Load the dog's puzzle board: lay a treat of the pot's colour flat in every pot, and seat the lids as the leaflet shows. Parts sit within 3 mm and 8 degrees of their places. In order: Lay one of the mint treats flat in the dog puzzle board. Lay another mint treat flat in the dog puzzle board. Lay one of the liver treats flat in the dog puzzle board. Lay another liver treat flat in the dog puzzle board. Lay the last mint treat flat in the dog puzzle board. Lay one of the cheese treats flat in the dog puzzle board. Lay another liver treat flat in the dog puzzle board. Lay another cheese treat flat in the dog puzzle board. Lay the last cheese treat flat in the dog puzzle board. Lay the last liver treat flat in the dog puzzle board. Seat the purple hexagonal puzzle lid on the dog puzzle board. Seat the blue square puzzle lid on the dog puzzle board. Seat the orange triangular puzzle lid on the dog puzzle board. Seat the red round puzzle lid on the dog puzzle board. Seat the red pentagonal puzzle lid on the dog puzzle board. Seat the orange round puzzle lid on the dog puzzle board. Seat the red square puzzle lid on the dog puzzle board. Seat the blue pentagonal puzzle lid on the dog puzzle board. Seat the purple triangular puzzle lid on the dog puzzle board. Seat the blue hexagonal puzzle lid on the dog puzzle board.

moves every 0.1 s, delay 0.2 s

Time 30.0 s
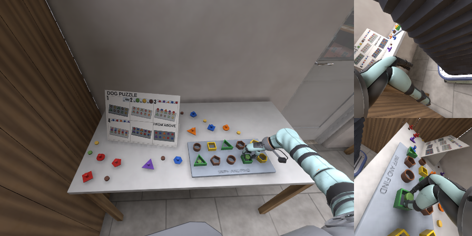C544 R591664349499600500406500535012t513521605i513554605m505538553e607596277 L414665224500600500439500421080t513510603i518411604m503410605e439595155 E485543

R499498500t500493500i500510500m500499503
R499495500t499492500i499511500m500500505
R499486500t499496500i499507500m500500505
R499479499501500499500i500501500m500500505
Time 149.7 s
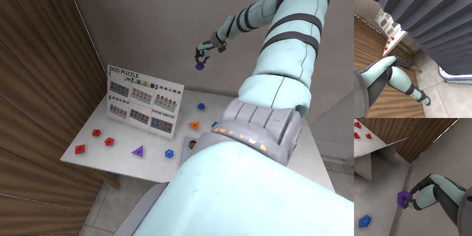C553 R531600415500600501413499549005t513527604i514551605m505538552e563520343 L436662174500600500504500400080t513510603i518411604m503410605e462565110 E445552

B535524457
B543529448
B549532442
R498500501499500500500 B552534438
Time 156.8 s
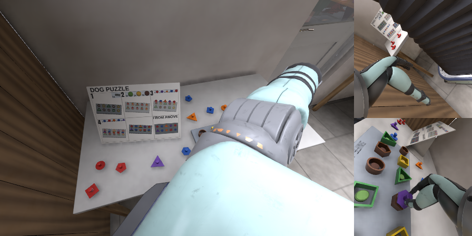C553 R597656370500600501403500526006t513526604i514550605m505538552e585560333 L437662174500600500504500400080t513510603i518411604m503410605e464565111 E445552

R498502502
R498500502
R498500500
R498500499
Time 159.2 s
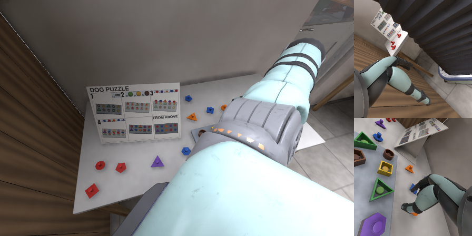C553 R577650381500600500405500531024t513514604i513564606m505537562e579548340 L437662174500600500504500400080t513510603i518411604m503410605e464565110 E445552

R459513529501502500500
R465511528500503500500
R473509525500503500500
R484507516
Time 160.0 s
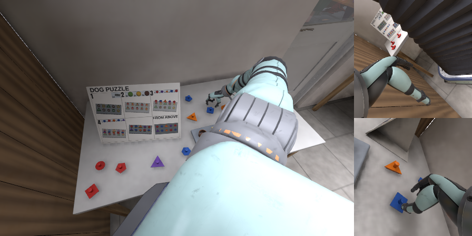C553 R556660398500600500407500536024t513514604i512564606m505537562e570563344 L437661174500600500504500400080t513510603i518411604m503410605e464565110 E445552

hold
R499498500
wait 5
R500499499
hold
hold
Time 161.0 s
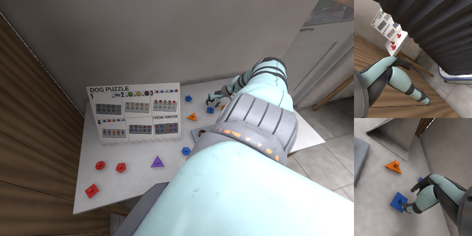C553 R556660398500600500407500536024t513514604i512564606m505537562e570563344 L437662174500600500504500400080t513510603i518411604m503410605e464565110 E445552

hold
R500508500t499506500i500493499
R500516501t500511500i501487500
R499514501t500512500i501487500
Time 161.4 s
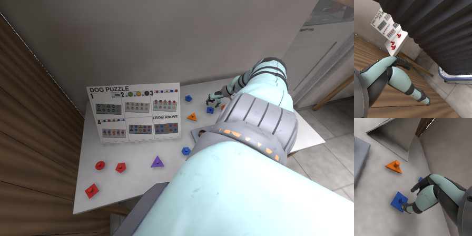C553 R556662398500600500407500536023t513515604i512563606m505537562e569566344 L437662174500600500504500400080t513510603i518411604m503410605e464565110 E445552

R499508500t500511500
R500503500t500506500i500494500
R500501500t500502499i500494498m500500499
Rt501507497i502488496m500500497
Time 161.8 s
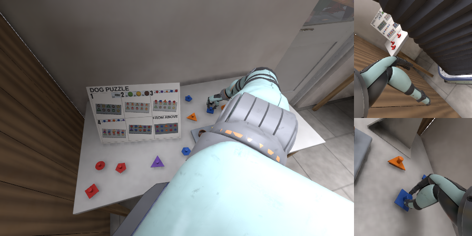C553 R556666398500600500407500536006t513526605i513552606m505537563e567572344 L437661174500600500504500400080t513510603i518411604m503410605e464565110 E445552

R499500500t501512495i503484493
Rt501514495i502486494m500500497
Rt501515496i502486495m500500497
R499497500500499499500t501514496i502488496
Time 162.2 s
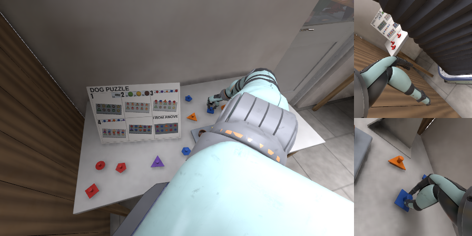C553 R556667399500600500407500536006t513524604i513549605m505537560e567572344 L437662174500600500504500400080t513510603i518411604m503410605e464565110 E445552

R499486500500495499500t501516495i502486495m500500497
R500475498500491500500
R503472487500488500500m500500498
R505474475500487500500t502515496m500500498
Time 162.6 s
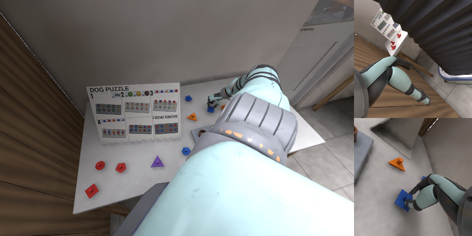C553 R556662398501600500404501529005t512525604i513549605m505537556e568566344 L437661174500600500504500400080t513510603i518411604m503410605e464565110 E445552

R504479465500488501500
R502484460499488501500m500500498
R500488457499487500500
R498492456499487500500
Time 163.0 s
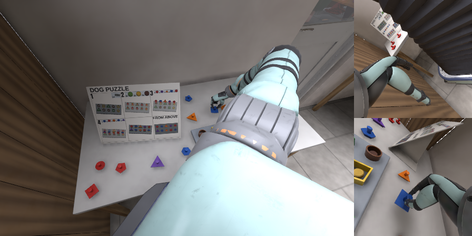C553 R558653385500600501401500511005t513525604i513549605m505537554e574550343 L437662174500600500504500400080t513510603i518411604m503410605e464565110 E445552

R497495456499488500500
R497498457499488500500
R497500462499488501500
R498501470499489501500
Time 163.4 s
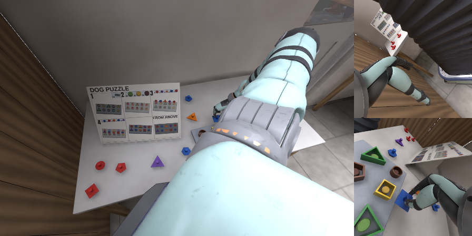C553 R557651366501600501400501492005t513525604i513549605m505537554e576541342 L437662174500600500504500400080t513510603i518411604m503410605e464565110 E445552

R499504483
R500506494499498500500t501512496i502487495m500501499
R500504499t501508498i501492498
Rt501506498i501493498
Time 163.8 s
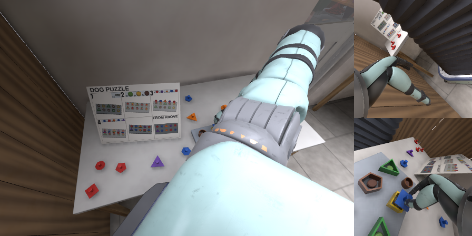C553 R557654358500600501402500483006t513525604i513549605m505537553e576541342 L437662174500600500504500400080t513510603i518411604m503410605e464565110 E445552

Ri501493498m500500501
hold
hold
R497500500500499500500
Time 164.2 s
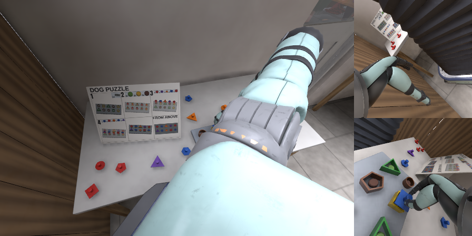C553 R557654357500600500402500482007t513525604i513550606m505538553e577542342 L437662174500600500504500400080t513510603i518411604m503410605e464565110 E445552

R496503500
R498505500500499499500
R499506500
R499505500
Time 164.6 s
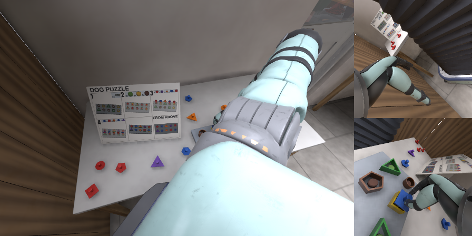C553 R556656357500600500402500481007t513525604i513550606m505538554e577544342 L437662174500600500504500400080t513510603i518411604m503410605e464565110 E445552

R499504500t501508498
R499502500
Rt500509498i501492498
Rt501511497i502491497m500500499
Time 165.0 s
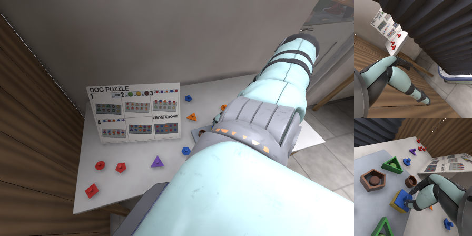C553 R556658358500600500402501481007t513524604i513549606m505538554e577546341 L437662174500600500504500400080t513510603i518411604m503410605e464565110 E445552

Rt501512497i502489496
Rt501510497i501492497
Rt500503499i500498499m500500501
R498499500t500499500i500501500m500500501
Rt500499500i500502500
R499499501t500498500i499502500
Rt500498500i499503500
Rt500495500i499507500m500500501
R499497500t500490500i500513500m500498503
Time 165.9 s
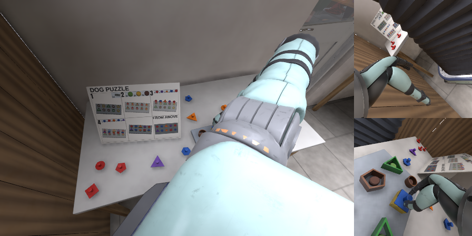C553 R556658358501600500402501481011t513521604i513551605m505538554e577546341 L437662174500600500504500400080t513510603i518411604m503410605e464565110 E445552

R499494500t500492500i500512500m500499503
R499485499t500496500m500498504
R497477501500501500500t500501500i500503500m500500505
R487478510t500501500m500500505
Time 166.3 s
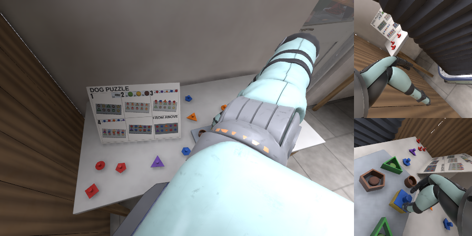C553 R556656357500600500402501481024t513513604i513563605m505537557e576543342 L437661174500600500504500400080t513510603i518411604m503410605e464565110 E445552

R475484520
R466497529
R462510535500501500500
R461515537
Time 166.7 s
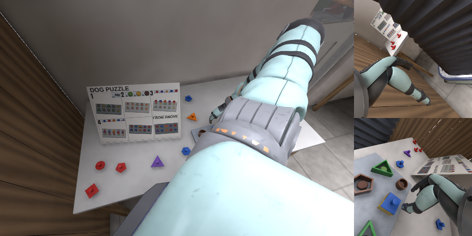C553 R549649364501600500402501482024t513514604i513565605m505536562e574540344 L437662174500600500504500400080t513510603i518411604m503410605e464565111 E445552

R462515536500501500500
R466514531
R473513524501501500500
R483510514
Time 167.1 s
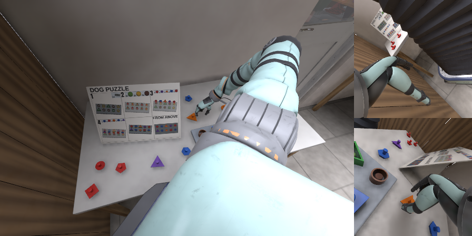C553 R533656379500600499401500483024t513514604i513565605m505536562e568554347 L437661174500600500504500400080t513510603i518411604m503410605e464565110 E445552

R491507505
R497503501
hold
hold
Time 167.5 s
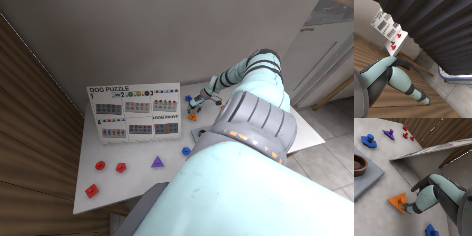C553 R527660384500600500401500483024t513514604i513565605m505536562e564560348 L437662174500600500504500400080t513510603i518411604m503410605e465565110 E445552

hold
hold
R499509500t500506500i500494500
R500517500t500511500i500489500
R500515500t500512500i500488500
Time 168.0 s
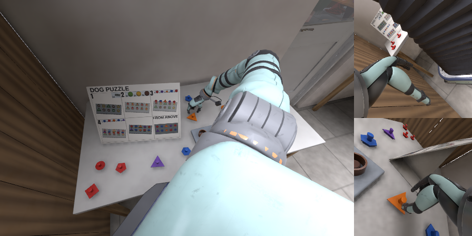C553 R527661385500600500401500484024t513514604i513564605m505536562e564562348 L437662174500600500504500400080t513510603i518411604m503410605e464565110 E445552

R499508500t500511500i501488500
R499503500t500506500i500494500
Rt500499500i500498500
Rt500505498i501493497m500500499
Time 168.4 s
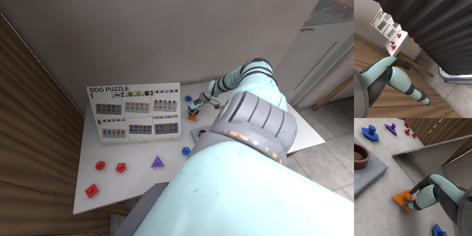C553 R527667385500600500401500483006t513526605i513552606m506536562e562567348 L437661174500600500504500400080t513510603i518411604m503410605e464565110 E445552

R500500500499500500500t501511496i502488495m500500497
Rt502515495i503485494
Ri502487495m500500497
R499497500i502486495m500500497
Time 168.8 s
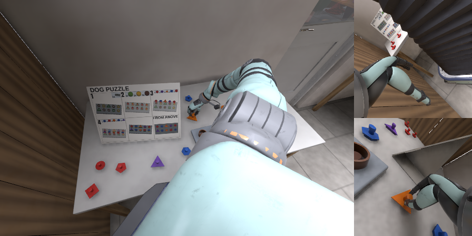C553 R527667385500600499401500484005t513526604i513550605m506537560e562567348 L437662174500600500504500400080t513510603i518411604m503410605e465565110 E445552

R499487499500494500500
R502475499500488500500m500500497
R514473496500486500500
R528477493500486500500
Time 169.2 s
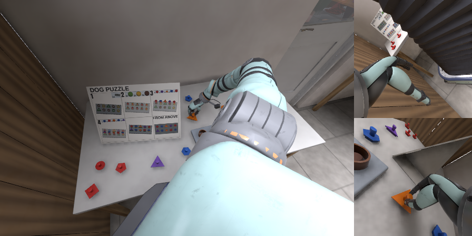C553 R527663384500600500403500477005t513526604i513550605m506537557e563563349 L437661174500600500504500400080t513510603i518411604m503410605e464565110 E445552

R538482490500486500500m500500498
R542485489500487500500
R543487487499488499500
R543490485499489499500m500501498
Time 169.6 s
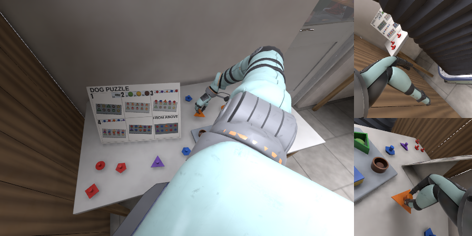C553 R540655381500600500409500458005t513526604i513550605m506537555e568555347 L437662174500600500504500400080t513510603i518411604m503410605e465565110 E445552

R542493484499489500500
R541495482500489500500
R540497479500490500500
R538500477499490499500e506497496
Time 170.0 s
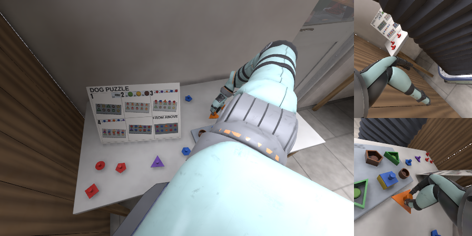C553 R559651374500600500418500443005t513526604i513550605m506538553e572551345 L437662174500600500504500400080t513510603i518411604m503410605e464565110 E445552

R533501478500490499500e504498498
R525502481500490500500
R513504489
R503507496499498499500
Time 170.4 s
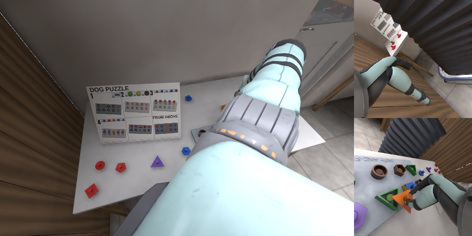C553 R575652365500600501428500431006t513526604i513550605m506538553e574550343 L437662174500600500504500400080t513510603i518411604m503410605e464565110 E445552

R499504500
hold
hold
hold
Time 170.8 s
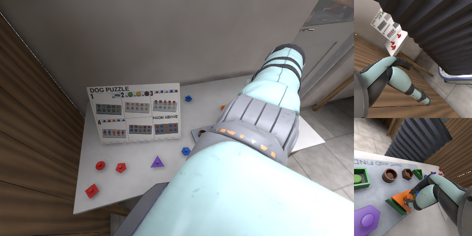C553 R577655363500600500430500428006t513526604i513550605m506538553e574553343 L437662174500600500504500400080t513510603i518411604m503410605e464565110 E445552

hold
R499500500
R499502500501501500500
R499504500
R499506499
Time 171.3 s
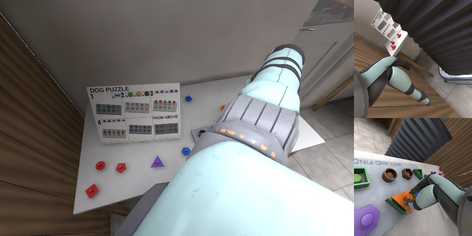C553 R577655363500600500430500428006t513526604i513550605m506538553e574553343 L437662174500600500504500400080t513510603i518411604m503410605e464565110 E445552

R499506500
R499504500
hold
hold
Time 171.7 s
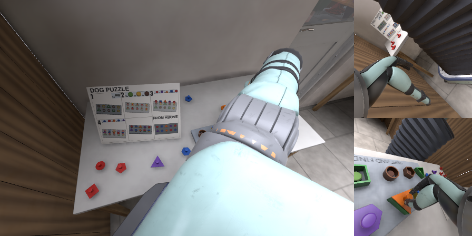C553 R577658363500600500430500429006t513526604i513550605m506538553e574557343 L437662174500600500504500400080t513510603i518411604m503410605e464565110 E445552

Rt501511497i502490497
Rt500504499i500496499
Rt500499500i500501500
Rt500499500i500501500
Rt500498500i500502500
R499498500t500498500i500502500
R499497500t500494500i500507500m500500501
R499494500t500490500i500511500m500500502
